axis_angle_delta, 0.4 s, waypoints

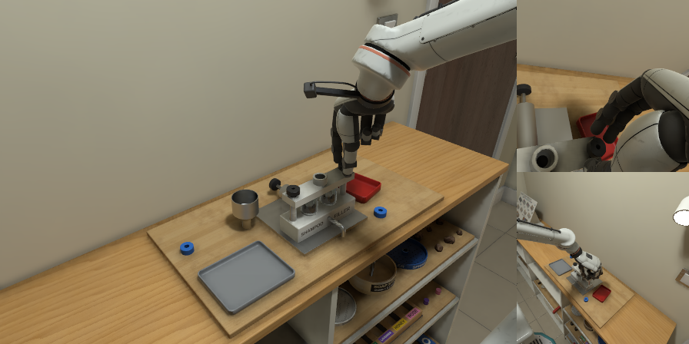R 556 -66 148, 0 1 -100, 78 -63 0, 33, tips 21 39 176, 34 94 178, 8 93 178, -14 57 94, -31 56 85. Base. Camera 63 507 577, 70 -49 -52, -59 -81 -4

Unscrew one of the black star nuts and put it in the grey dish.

position: 0.1 -0.1 0.1; rotation: 0.00 0.00 -1.00 39.4; gripper: 3.3; thumb: 0.0 0.0 0.0; index: 0.0 0.0 0.0; middle: 0.0 -0.1 0.0; ring: 0.0 0.0 0.0; little: 0.0 0.0 -0.1
